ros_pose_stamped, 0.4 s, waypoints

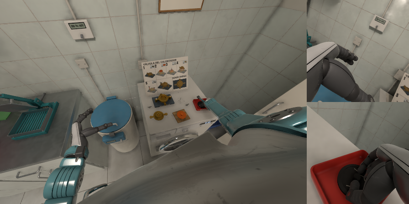R 384 -653 5, 34 4 -94, 16 -99 2, 10, tips 17 29 106, 17 65 108, 7 43 71. L 388 79 334, 54 -77 -33, -84 -54 -12, 96, tips 15 12 123, 21 -106 124, 4 -106 125. Base. Camera 86 -33 725, 56 -27 -78, -44 -90 0
right_pose: {position: {x: 0.3837, y: -0.6531, z: 0.0047}, orientation: {x: -0.981, y: -0.078, z: -0.176, w: 0.005}}
right_gripper: {position: 0.0097}
right_thumb: {thumb_x: 0.0174, thumb_y: 0.0292, thumb_z: 0.1062}
right_index: {index_x: 0.0174, index_y: 0.0650, index_z: 0.1080}
right_middle: {middle_x: 0.0065, middle_y: 0.0428, middle_z: 0.0710}
left_pose: {position: {x: 0.3881, y: 0.0792, z: 0.3342}, orientation: {x: 0.698, y: -0.420, z: 0.530, w: 0.234}}
left_gripper: {position: 0.0960}
left_thumb: {thumb_x: 0.0151, thumb_y: 0.0119, thumb_z: 0.1231}
left_index: {index_x: 0.0212, index_y: -0.1056, index_z: 0.1243}
left_middle: {middle_x: 0.0041, middle_y: -0.1062, middle_z: 0.1253}
base: {forward: 0.0000, left: 0.0000, turn_left: 0.000}

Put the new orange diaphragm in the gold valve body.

right_pose: {position: {x: 0.3837, y: -0.6531, z: 0.0067}, orientation: {x: -0.981, y: -0.078, z: -0.176, w: 0.005}}
right_thumb: {thumb_x: 0.0174, thumb_y: 0.0291, thumb_z: 0.1057}
right_index: {index_x: 0.0172, index_y: 0.0642, index_z: 0.1079}
right_middle: {middle_x: 0.0065, middle_y: 0.0438, middle_z: 0.0740}
base: {forward: -0.0002, left: -0.0001, turn_left: 0.000}
